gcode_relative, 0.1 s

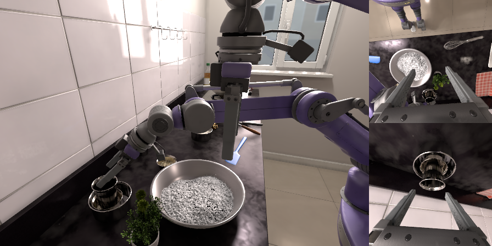R 754 156 136, 66 28 -70, -38 92 0, 80. L 400 201 332, 0 0 -100, 0 100 0, 80. Camera 380 518 499, 30 -87 -40, -95 -32 -1

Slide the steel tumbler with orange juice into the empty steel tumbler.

T1 G91 G1 X0.9 Y-14.7 Z2.9 A0.2 B0.0 C-0.9 S80.0
